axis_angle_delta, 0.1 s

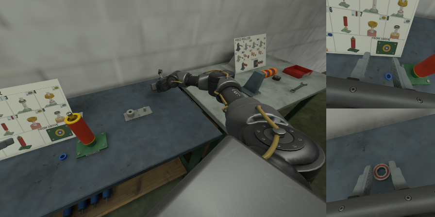R 756 -496 48, 79 -19 -58, -24 -97 0, 34. L 605 223 213, 75 -34 -56, -41 -91 0, 41. Base. Head -39 44. Camera 115 -53 567, 56 -46 -69, -63 -77 0

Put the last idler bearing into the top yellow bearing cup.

right position: -1.0 3.2 4.5; rotation: 0.01 -0.01 1.00 4.4; gripper: 0.0
left position: 0.0 0.0 0.0
base: 0.0 0.0 0.0
